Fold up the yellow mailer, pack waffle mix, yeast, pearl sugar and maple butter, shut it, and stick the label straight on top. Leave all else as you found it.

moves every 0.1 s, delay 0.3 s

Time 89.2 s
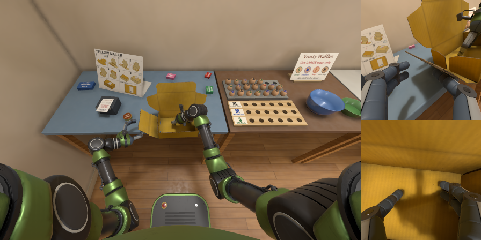C556 R504683373495591541597495525075t500454646i512545646m488547647e548652274 L439667356545515588584528453047t500532646i512469647m488468647e447658243

L537495507444490460500
Rt500490500 L539494506443488467500t500501500
L541486514454488475500t500502500
L541481524470489484500
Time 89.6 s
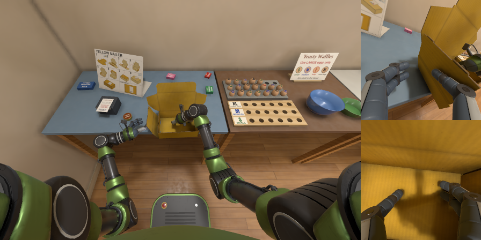C556 R504683373494591541597495525075t500454646i512545646m488546647e548652274 L450665360551535578582453468045t500530646i512469647m488468647e445658245

R500512498 L538487532485492492500t500503500
Rt500490499 L532500533494495500500
L525511530498498513500t500504500
L518516525498499524500
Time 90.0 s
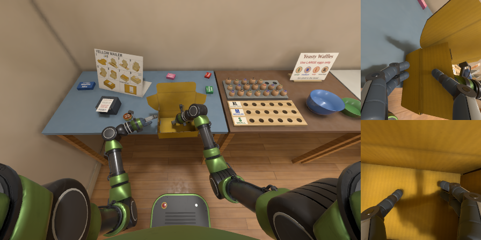C556 R504683373494591541597495525075t500454646i512545646m488546647e548652274 L462661366552554566571430502045t500531645i512469647m488468647e445657248

Rt500490500 L512518518499500527500
Rt500490500 L508519511499500526500
L507519506499500524500i500501500m500502500
L506519503499500524500t500494499i500505499m500506499
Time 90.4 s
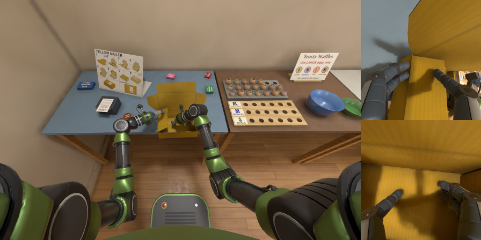C556 R504683373495591541597495525075t500453645i512545646m488546647e548652274 L469665374540564565583444505049t500534645i512469647m488468647e445657254

L506519502499500523500t500493499
L505520501499500521500t500493499i500504499
L502524500499499511500t500493499i500504499m500507499
Rt500489500 L500526500499499501500t500494499i500505499m500508499
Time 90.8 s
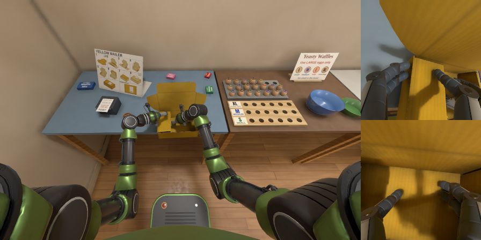C556 R504683373495591541597494525075t500453645i512545646m488546647e548652274 L471671376522573565594467505045t500532645i512472646m488468646e446657256

L499522499499500496500t500498500i500504500m500507499
L500516499t500502501i500502501m500505500
Lt500503501i500500501m500503500
Lt500503501
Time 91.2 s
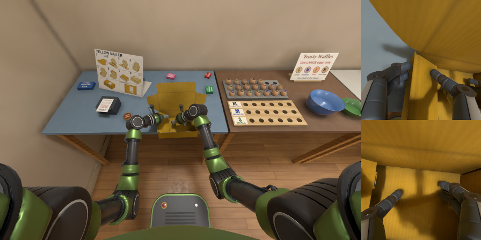C556 R504683373495591541597494524075t500453645i512545646m488546647e548652274 L471676376515575565597475506038t500526644i512473645m488470646e446657255

Li500499500m500503500
Lt500501501m500502500
Lt500501500
L500503500500500500500t500498499i500503499m500504499
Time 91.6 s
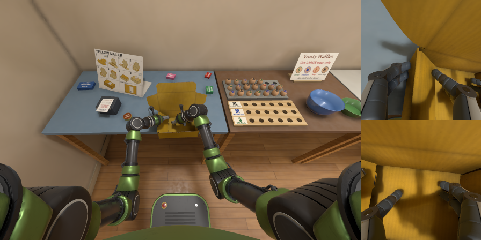C556 R504683373495591541597494525076t500453645i512545646m488546647e548652274 L471678376517574565596473506043t500530645i512472647m488469646e446657255

L500504503500500505500t500488497i500510498m500512498
L500506505500499511500t500483496i500513497m500515497
L500507507499499516500t500484496i500513497m500516497
L500507508500500519500t500486496i500515496m500517496
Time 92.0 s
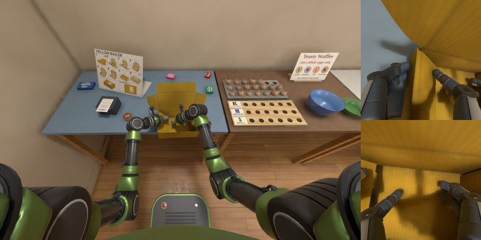C556 R504683373495591541597494525076t500453645i512545646m488546647e548652274 L471679376516575565596474506042t500530645i512473646m488469646e446657255

L500507508500500518500t500489497i500516496m500518496
Rt500488501 L500506508500501517500t500491498i500516496m500517497
L500506507500501516500t500492498i500516496m500516497
L499506507500501514500t500491497i500517495
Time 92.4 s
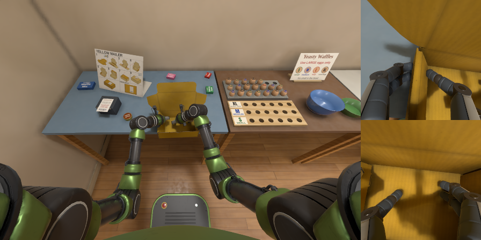C556 R504683373495591541597494524075t500453645i512545646m488546647e548652274 L470681378503576564599490507022t500517642i512479644m488477644e447657256

L498506506t500490496
Rt500491499 L496506505501500504500t500489497i500519494m500515495
Rt500492499 L495506505501500500500t500489497i500520493m500516495
Rt500493499 L493505504t500488496m500516494
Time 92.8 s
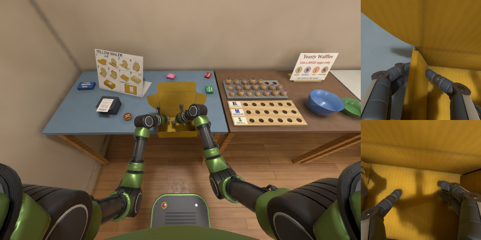C556 R504683374495591542597495524078t500450647i512545646m488546647e548652275 L469681379490576565600507507020t500516641i512480645m488480645e448656259

Rt500494499 L493505503501501498500
Rt500495499 L493505504t500486495i500520492m500516494
Rt500504500i500495500m500495500 L494505504501500499500
Rt500514500i500489500m500489500 Lt500484494i500519492m500516494
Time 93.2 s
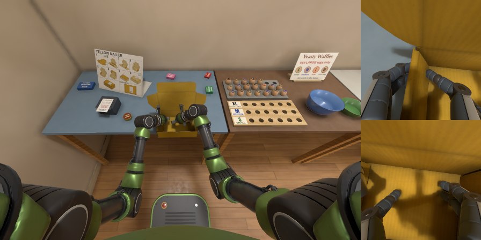C556 R504683374495591542597495523079t500449646i512545646m488546647e547652274 L468681379491575566600506507019t500517641i512481645m488482645e448656258

Rt500520499i500487499m500485499 L495505504500500500500t500482494i500519492
Rt500515500i500494500m500490500
Rt500509500i500501500m500496500 Lt500481492i500520491
Rt500503501i500506501m500500501
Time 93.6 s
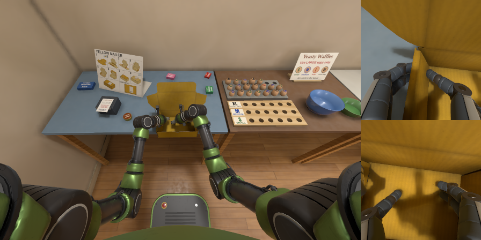C556 R503683373495591542597494524071t500453645i512539646m488543646e547652275 L468681379492574566600505506018t500518642i512483645m488483645e448657258

Rt500500501i500507501m500502501
Rt500499501i500506500m500503500
Rt500497501i500504500m500505501 L496505503t500485495i500515494m500512496
Ri500503500 L500506502498502501500t500495499i500505499m500504499
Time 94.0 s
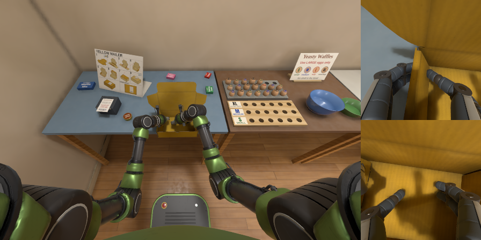C556 R503683373496591541597494524064t500459645i512539647m488539646e547652275 L468681379493575566600504506018t500518641i512483645m488483645e448657258

Rt500497501 L504506501496503502500t500499500i500501500m500501500
Ri500502500m500505500 L504506500496504502500t500499500i500501500m500501500
Rt500496501 L504506500
Lt500499500i500503499m500502499
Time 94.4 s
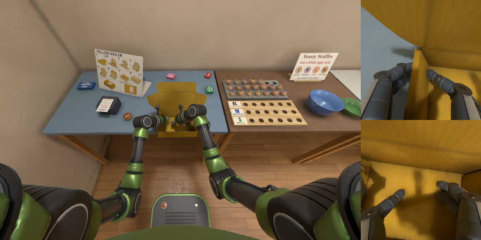C556 R503683373496591541597494524067t500458645i512543647m488540647e547652275 L468681379493575566600505505020t500518642i512482646m488482645e448656258

Rm500503500 Li500504499m500503499
Li500505499m500504499
Ri500501500 Li500507499m500505499
L501504500t500503503i500504500m500503500
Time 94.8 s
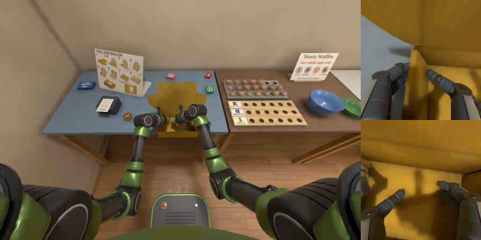C556 R503683373495591541597494525069t500458645i512544647m488543646e548652274 L469682379493576564600507503022t500519642i512479646m488480646e448656259

L500504501500500502500t500492498i500512496m500511497
L499504502500500504500t500480492i500520492m500519493
L498503503501500503500t500476488i500522491m500521492
L497502503501500500500t500477489i500523491m500521492
Rt500496501 L495501502501500498500
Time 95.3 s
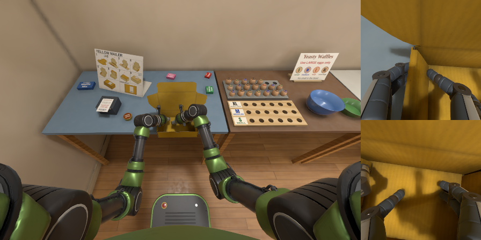C556 R503683373495591541597494525069t500458645i512545647m488544646e548652274 L469682379492576564600508503021t500518643i512480646m488481645e448656259

L496500502501501497500t500482492
R502511499 L497500501502501497500t500485493i500520492m500518493
L498499501502501497500i500519493m500517494
Lt500486494
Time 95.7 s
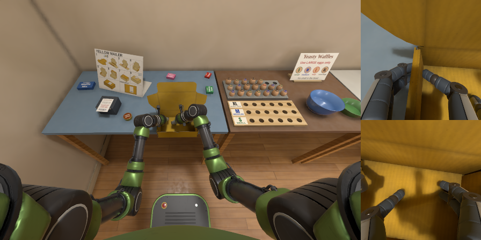C556 R504683373495591541597494525069t500458645i512545647m488544646e548652274 L468682380492575565600508503004t500508639i512487644m488488643e448656259

L499498501t500485493m500517494
Lt500483492i500518492m500517493
hold
hold
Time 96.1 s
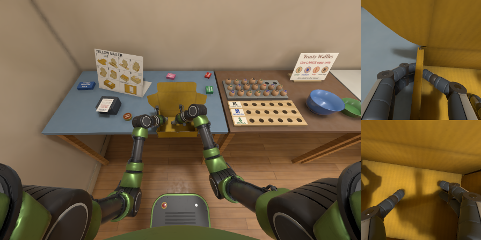C556 R503683373495591541597494525070t500458645i512545647m488544646e548652274 L467682380494575566600506503004t500509640i512488645m488489644e448656258

L499499501505500498500
L499500500509500498500
L499503501511501498500
L499505502509501499500t500482490i500519491m500518492
L499507502506501499500
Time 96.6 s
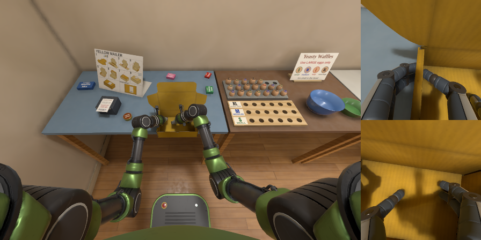C556 R503683373495591541597494525070t500458645i512545647m488544646e548652274 L467682379495573569600505503003t500509641i512488645m488489644e447657256

L500509503504500499500
hold
hold
L499509503504501500500
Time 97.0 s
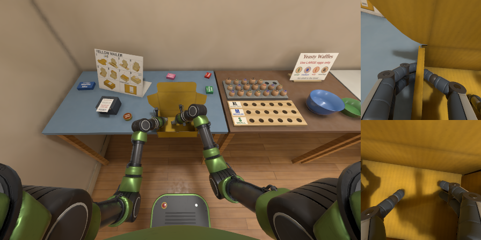C556 R503683373495591541597494525070t500457645i512545647m488544646e548652275 L467682380495569573600504503003t500509641i512488645m488489644e447657254

hold
hold
hold
L499509503506501499500t500486493i500515494m500514495
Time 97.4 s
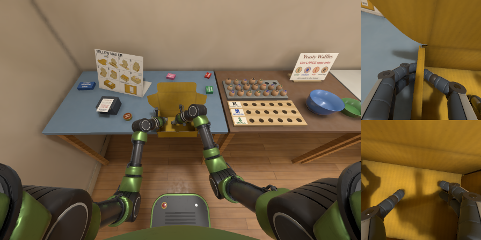C556 R503683373495591541597494524070t500457645i512545647m488544646e548652275 L467682380495569573600504503003t500509641i512489645m488489644e447657255

L499510504509501499500t500495498i500505498m500505498
L499511505510501499500t500501500i500499500m500499500
L499513506511501500500t500502500i500498500m500498500
Lt500503500i500497500m500498500
Lt500503500i500497500m500497500
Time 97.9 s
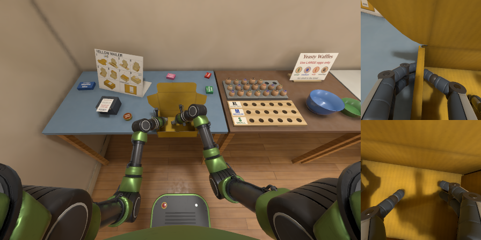C556 R503683373495591542597494524070t500457645i512545647m488544646e547652275 L467682380495567574600504503005t500510641i512488645m488489644e447657254

L499514503507501499500t500503500
Lt500503501i500496500m500496500
Lt500505503i500495501m500495502
Lt500506503m500495502
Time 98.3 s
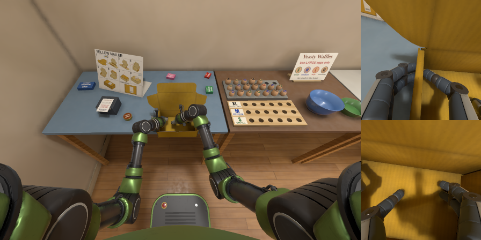C556 R503683373495591542597494524071t500457645i512545647m488545646e547652275 L467682381494564576600505504011t500513641i512485645m488486644e447657254

L499513503t500509503i500493501m500493502
L499503503506502500500t500516502i500486501m500486501
L499490502t500518501i500484500m500484500
L499473495502501499500
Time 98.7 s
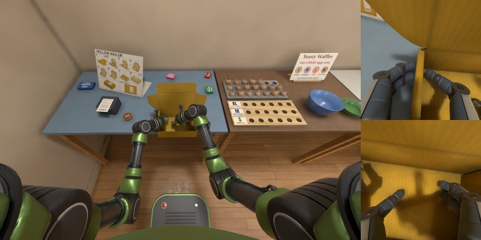C556 R503683373495591542597494524071t500457645i512545647m488545646e547652275 L467682381495564577600504504021t500518644i512480646m488481646e447657253

L498458487498501497500m500493500
L498447479493500496500
L494445475491500497500
L480449469492500498500
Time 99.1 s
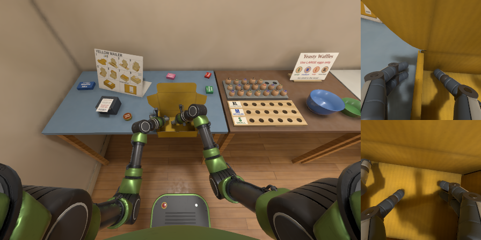C556 R503683372495591541597494525071t500457645i512545647m488545646e548652274 L467677380496563577600504503056t500537645i512464647m488465647e447657252

L463454464
L449458459
L444461457
L448465460
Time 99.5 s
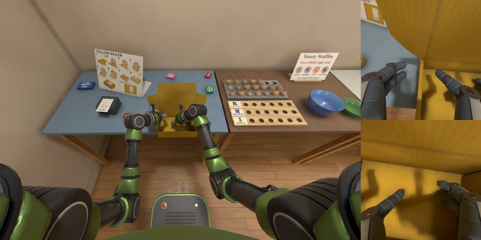C556 R503683373495591541597494525071t500457645i512545647m488545646e548652274 L465663373498569572600501502059t500538645i512463647m488463647e447657253

L457471467
L471481478
hold
hold
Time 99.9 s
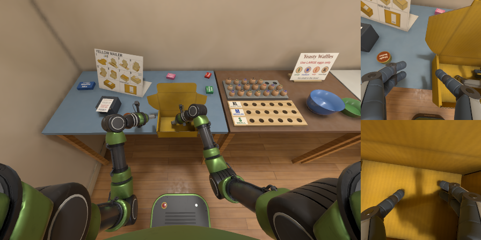C556 R503683373495591541597494525071t500457645i512545647m488545646e548652274 L448649359499570571600500502059t500538645i512463646m488463647e445657249

hold
hold
hold
hold
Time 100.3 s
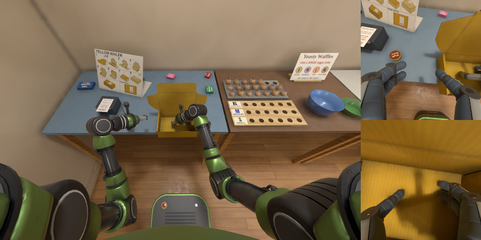C556 R503683373495591541597494525071t500457645i512545647m488545646e548652274 L443645355499570571600500502059t500538645i512463646m488463647e445657249

hold
L499501500
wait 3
R496511502 L488503510499494498500t500504500i500496500m500496500
R491511507 L475506520497487496500t500513500i500487500m500487500
R483510513 L459510533494476493500t500520500i500480500m500480500
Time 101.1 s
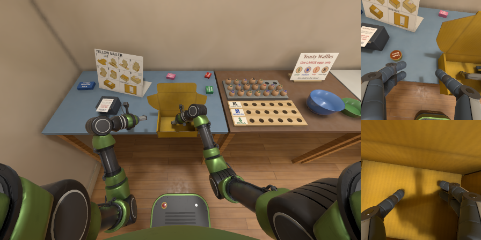C556 R503683373495591541597494525071t500457645i512545647m488545646e548652274 L442645355498571571600500502059t500538645i512463646m488463647e445657249

R477510518 L448513543491467491500
R474510521 L441515550489458488500
R472510521 L437515552487451486500
R472510521 L437514552487447485500
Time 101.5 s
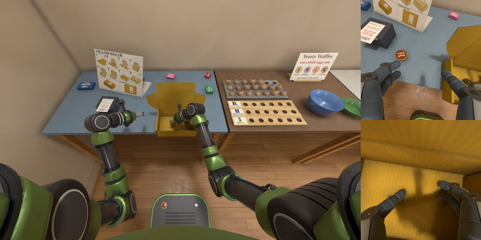C556 R499683376495591540597494525068t500461645i512545647m488546646e545650278 L432648363489575566597495522094t500556646i512445647m488445647e442657256

R472509521 L438513551486445485500
R472509521 L438513552486445486500
R472509521 L437512552487446486500
R472509520t500492501 L435513553488448487500
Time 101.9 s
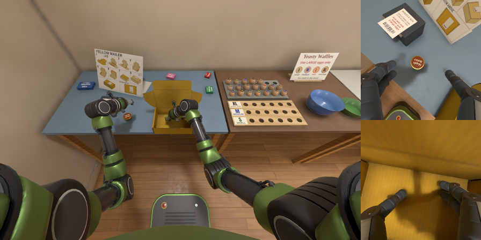C556 R491683382495591540597494525067t500461644i512545647m488546646e541647285 L412653378472586542570489570100t500559645i512442647m488442647e437652273

R472509520t500489501i500501500 L435513552489453488500
R473508520t500488501 L441511546491462490500
R473508520t500487501 L451509537493472493500
R473508519t500487501 L468506524496483496500
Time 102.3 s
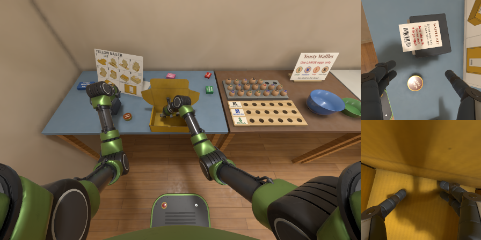C556 R483683387495591540597494525067t500461644i512545647m488546646e537643290 L394657392470594515526493596100t500559645i512442647m488442647e432644289

R473508519500501498500t500487501
R476508517i500501500 L494501504500496500500
R480508514t500490501 L498500501
Rt500493501
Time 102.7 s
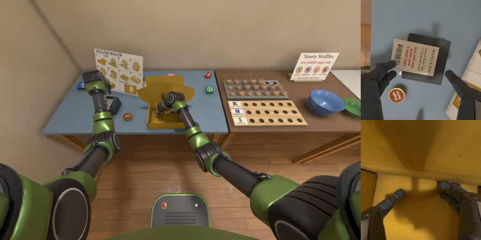C556 R474683394495591540597494525075t500453645i512546647m488546646e531635298 L380660403476597499496500600100t500559645i512442647m488442647e423627307

R494508504
Rt500498500
Rt500501500
Rt500502500i500500499
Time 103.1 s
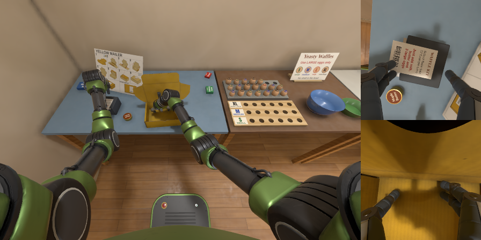C556 R469683398495591540597495524083t500446646i512546647m488546646e527630303 L379660403476597498494500600100t500559645i512442647m488442647e423627307

Rt500503500
Rt500504501
Rt500504501
Rt500505501 L502499500
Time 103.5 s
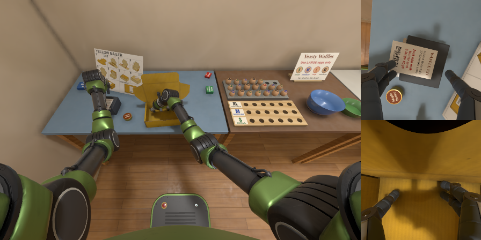C556 R468683398495591540597495524082t500447645i512546646m488546646e527629303 L379660403476597498494500600100t500559645i512442647m488442647e423627307

Rt500506501i500500501
R503508499
Rt500507501
Rt500508501
Rt500508501
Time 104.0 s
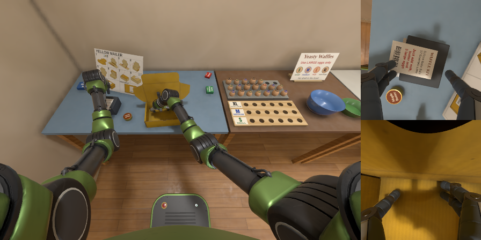C556 R468683398495591540597495525081t500449645i512547647m488546646e527629303 L379660403476597498494500600100t500559645i512442647m488442647e423627307

Rt500509501
Rt500509501
R504504499t500510501
R504498497501501496500
R501493496506504498500t500510501
R495489495514509502500
R489489496523515506500t500504500
